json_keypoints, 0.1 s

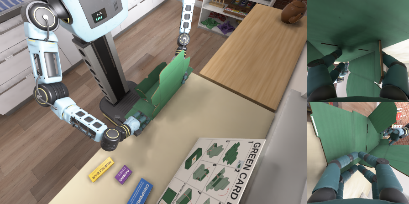R 456 -190 767, -1 83 -55, -1 55 83, 0, tips 19 -5 130, 19 8 131, -19 6 131, -19 -7 131. L 439 100 768, 29 -70 -65, 92 39 -1, 75, tips 18 48 131, 19 -43 130, -19 -41 131, -19 45 131. Base. Camera 718 -396 1443, -36 39 -85, 78 62 -5
{"right": {"points": [456.5, -289.7, 833.2, 455.8, -195.2, 758.6, 455.7, -184.2, 775.2], "thumb": [18.7, -5.3, 130.3], "index": [18.6, 7.7, 130.6], "middle": [-18.6, 5.6, 131.1], "ring": [-18.6, -6.9, 130.9]}, "left": {"points": [404.1, 183.9, 846.5, 482.8, 118.8, 767.6, 395.4, 81.4, 768.6], "thumb": [18.4, 48.3, 131.0], "index": [18.6, -43.0, 129.7], "middle": [-18.6, -40.9, 131.4], "ring": [-18.6, 45.0, 131.0]}, "base": [0.0, 0.0, 0.000]}

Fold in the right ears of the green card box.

{"right": {"points": [515.8, -290.3, 832.8, 515.3, -196.5, 757.3, 515.2, -185.3, 773.8], "thumb": [18.7, -3.1, 130.0], "index": [18.6, 4.1, 129.4], "middle": [-18.6, 0.4, 129.0], "ring": [-18.6, -2.1, 128.8]}, "left": {"points": [399.4, 182.2, 833.3, 473.6, 115.0, 755.9, 399.6, 84.0, 753.5], "thumb": [18.5, 44.8, 131.5], "index": [18.6, -41.0, 131.7], "middle": [-18.6, -40.2, 131.4], "ring": [-18.6, 40.4, 131.1]}}
